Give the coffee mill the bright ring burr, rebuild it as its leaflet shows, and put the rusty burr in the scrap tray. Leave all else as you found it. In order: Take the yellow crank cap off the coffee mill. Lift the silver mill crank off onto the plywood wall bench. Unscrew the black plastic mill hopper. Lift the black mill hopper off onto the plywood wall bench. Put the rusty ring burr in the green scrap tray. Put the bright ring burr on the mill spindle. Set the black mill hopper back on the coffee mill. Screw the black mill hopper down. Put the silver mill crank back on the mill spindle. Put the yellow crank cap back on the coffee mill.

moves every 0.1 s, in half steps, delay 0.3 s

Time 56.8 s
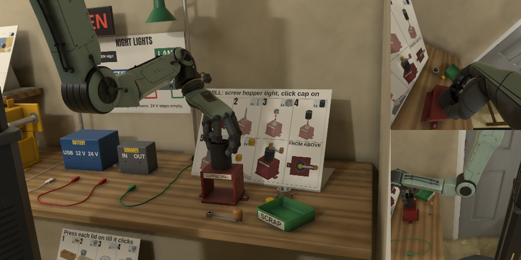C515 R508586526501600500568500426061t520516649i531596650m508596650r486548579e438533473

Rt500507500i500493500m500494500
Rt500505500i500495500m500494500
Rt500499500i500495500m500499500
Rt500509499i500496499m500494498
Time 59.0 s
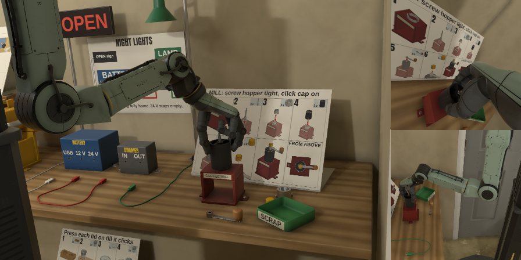C515 R508586526500600500592500539050t520520649i531589650m508590650r486551567e422535449

R500500500500448500500t502533492i498485497
R501500501500446500500m500484495
R503500500500446500500t502532493m500485496
R503500500500444500500i499486497
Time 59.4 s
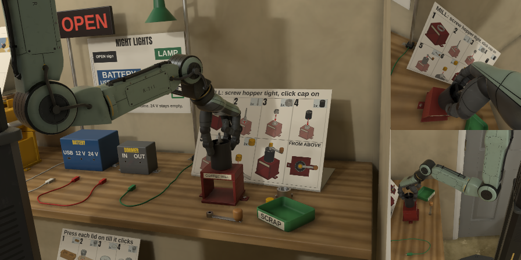C515 R507586526500600500570500571050t520520649i531589650m508590650r486551567e421535449

R503500500499438501500t502531493
R501500501500434503500
R501500501501426501500
R501500501500420500500
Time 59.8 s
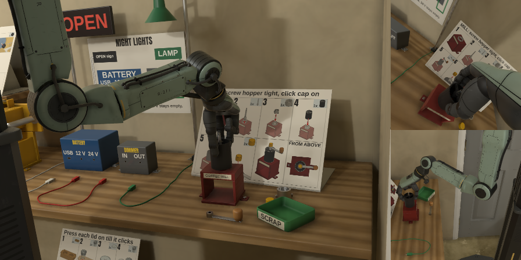C515 R507586526500600500535499594050t520520649i531589650m508590650r486551567e427536453

R503500500499414501500t501530493i498487497m500486496
R503500500499408501500
R501500501499414501500
R501498501499438501500t501531493i498486497
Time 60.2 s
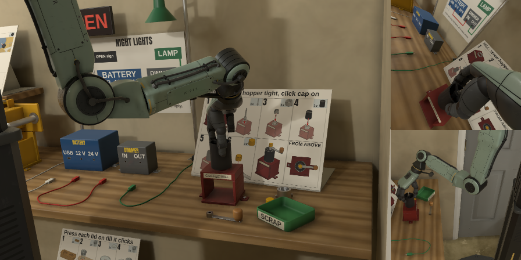C515 R507586526501600501473499596050t521520649i531589650m508590650r486551567e446533462

R501498501499462501500t500532492
hold
hold
Rt500526495i498488498m500488497
